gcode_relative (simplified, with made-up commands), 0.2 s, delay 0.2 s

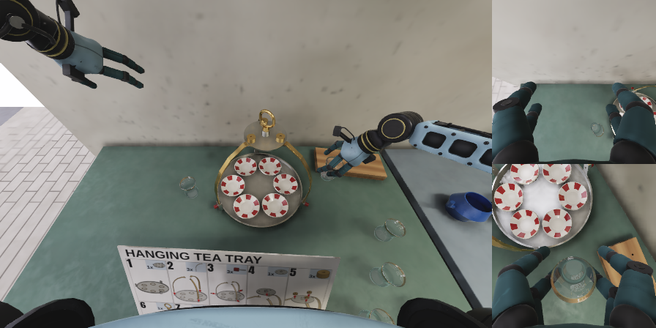R 502 -275 156, 21 36 -91, 87 -49 0, 68, tips 19 -42 131, 19 42 131, -19 26 133, -19 -27 133. L 582 327 409, 64 -1 -77, -1 -100 1, 108, tips 18 62 131, 19 -62 131, -19 -59 131, -19 59 131. Base. Head 0 52. Camera 132 -1 637, 61 0 -79, 0 -100 0

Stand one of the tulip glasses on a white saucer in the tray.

T1 G91 G1 X0.0 Y0.0 Z0.0 A0.0 B0.0 C0.0 S67.8
T2 G91 G1 X-0.4 Y0.0 Z0.3 A0.0 B0.0 C0.0 S108.0
M100 (base) 6.4 -0.4 0.1
